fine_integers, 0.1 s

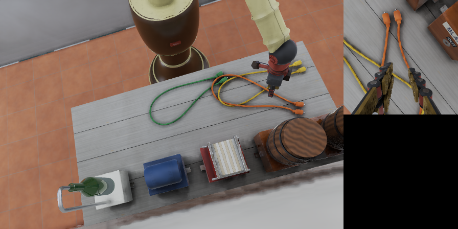R 656 324 162, 10 12 -99, 79 -61 1, 31. Base. Camera 943 -71 1119, -31 -5 -95, 26 96 -14
65581,32445,16194,-27566,-13511,-2282,3082,0,0,0

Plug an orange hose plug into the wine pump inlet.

67818,38437,14314,-26700,-14551,-2548,3082,5,-21,0
